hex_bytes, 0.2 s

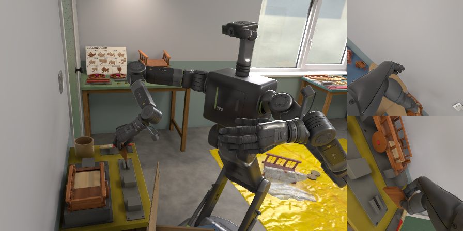R -200 672 1122, -27 87 40, -85 -2 -53, 2, tips 15 37 124, 23 54 125, 6 54 125, -10 41 56, -22 41 51. L 175 319 665, -84 19 50, 52 8 85, 96, tips 15 12 123, 21 -106 124, 4 -106 125, -13 -107 122, -28 -104 102. Base. Camera 789, 3 41 91, 100 -6 0

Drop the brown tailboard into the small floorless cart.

7BE8CF7526F981C67EFFF800800800800800800800800800800800800800800800803803804800800800000800800800800800800800800800800800800800800800800800800
